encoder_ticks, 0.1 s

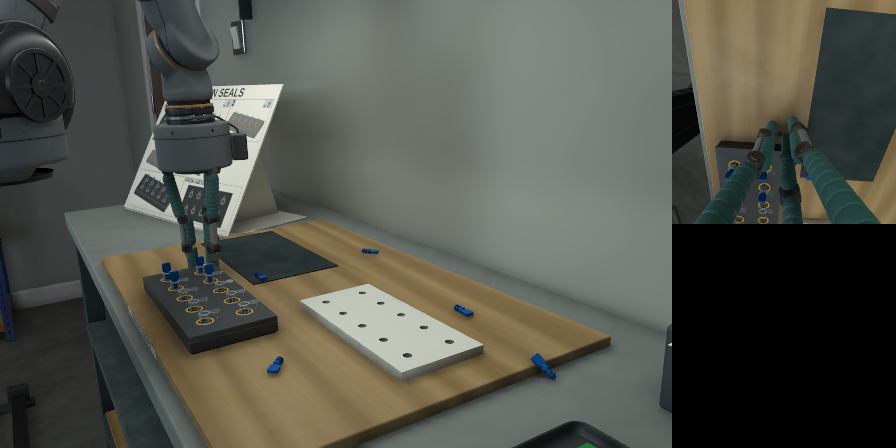R joints -2 -38 27 128 -8 28 76, 440 194 26, 0 0 -100, 68 73 0, 19. Torso joints 762. Base. Camera 223 -592 278, 47 85 -25, 87 -49 -4
2022,1616,2358,3507,1960,2371,2918,19,762,0,0,2048

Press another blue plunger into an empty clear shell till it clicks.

2019,1609,2356,3510,1960,2369,2906,19,762,0,0,2048
